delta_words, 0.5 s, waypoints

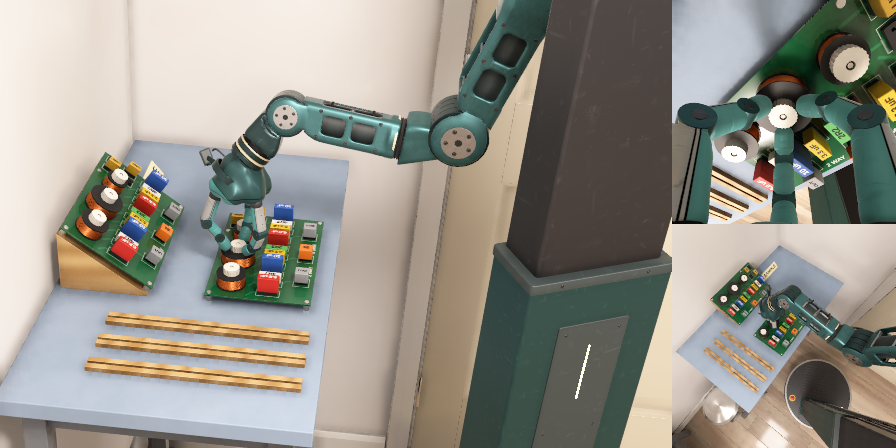R -97 898 1402, 0 100 0, 97 0 23, 25, tips 0 -21 151, 18 11 151, -18 10 151. Base. Camera 949, 4 52 85, 100 -7 0

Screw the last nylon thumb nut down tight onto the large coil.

R up 1 ccw 34 open 1t500500500i500500501m500500500
